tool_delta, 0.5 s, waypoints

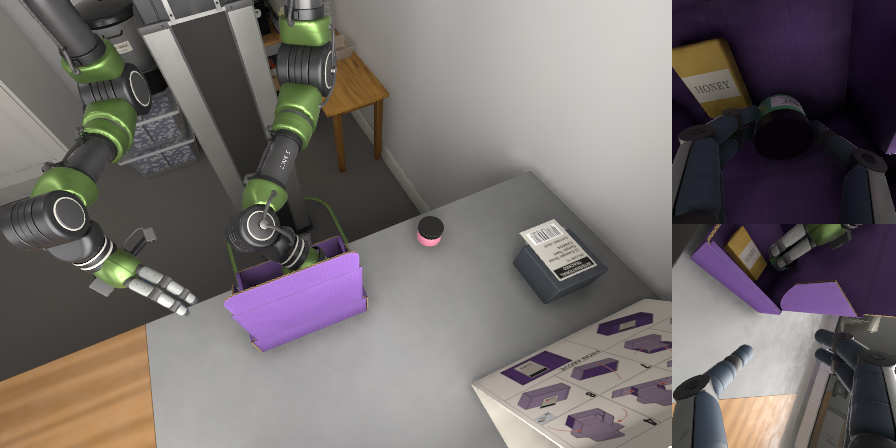R -324 569 227, 70 64 -32, 58 -77 -27, 68, tips 0 -43 145, 12 42 147, -12 42 146. L -98 698 276, 6 97 -21, 100 -6 0, 51, tips 0 34 145, 12 -34 146, -12 -35 146. Base. Camera 753, -7 83 56, 100 8 0

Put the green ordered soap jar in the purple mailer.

R501500500500500500501t500500500i500500500m500501500 L507507518492500502485t500484496i500513497m500512498 B500500500
